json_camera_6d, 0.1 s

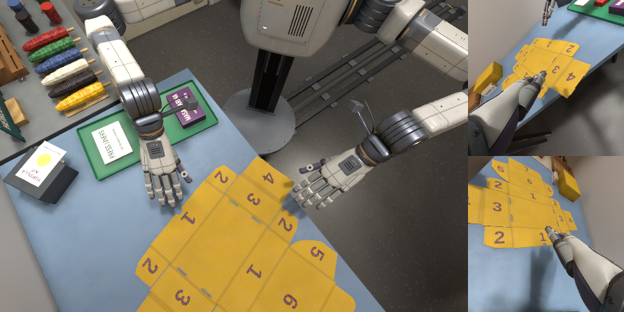R -171 29 667, -7 28 96, 23 94 -25, 28, tips 57 104 74, 26 141 101, 5 153 102, -18 145 98, -40 122 85. L 246 56 665, 2 32 95, 85 -51 15, 28, tips 55 -104 75, 26 -141 101, 4 -153 102, -17 -145 97, -40 -122 85. Base. Camera 1537, 5 -36 -93
{"right": {"position": [-0.171, 0.029, 0.667], "rotation": [0.971, -0.200, 0.128, 0.227, 0.940, -0.255], "gripper": 0.028, "thumb": [0.057, 0.104, 0.074], "index": [0.026, 0.141, 0.101], "middle": [0.005, 0.153, 0.102], "ring": [-0.018, 0.145, 0.098], "little": [-0.040, 0.122, 0.085]}, "left": {"position": [0.246, 0.056, 0.665], "rotation": [-0.530, -0.799, 0.284, 0.847, -0.509, 0.151], "gripper": 0.028, "thumb": [0.055, -0.104, 0.075], "index": [0.026, -0.141, 0.101], "middle": [0.004, -0.153, 0.102], "ring": [-0.017, -0.145, 0.097], "little": [-0.040, -0.122, 0.085]}, "base": [0.000, 0.000, 0.000]}

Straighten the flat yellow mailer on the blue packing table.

{"right": {"position": [-0.171, 0.044, 0.703], "rotation": [0.969, -0.208, 0.131, 0.236, 0.938, -0.253], "gripper": 0.028, "thumb": [0.054, 0.105, 0.075], "index": [0.027, 0.144, 0.096], "middle": [0.004, 0.153, 0.102], "ring": [-0.018, 0.145, 0.098], "little": [-0.040, 0.122, 0.085]}, "left": {"position": [0.246, 0.073, 0.709], "rotation": [-0.508, -0.812, 0.288, 0.861, -0.491, 0.135], "gripper": 0.028, "thumb": [0.055, -0.103, 0.074], "index": [0.027, -0.144, 0.096], "middle": [0.004, -0.153, 0.102], "ring": [-0.018, -0.145, 0.097], "little": [-0.040, -0.122, 0.085]}, "base": [0.000, 0.000, 0.000]}
